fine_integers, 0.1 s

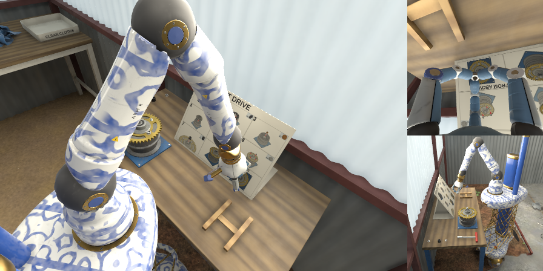R 305 -333 87, 17 -24 -96, 97 19 12, 12, tips 0 -14 132, 12 7 132, -12 6 132. Base. Camera -161 -244 756, 69 5 -72, 15 -99 7
30465,-33287,8712,18320,21887,-1117,1189,0,-1427,13203,1230,674,13223,-1197,634,13247,0,0,0

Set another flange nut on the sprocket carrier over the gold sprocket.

33720,-27422,10089,18306,21900,-372,0,0,-1153,13056,776,473,12960,-745,436,12982,2,8,-1
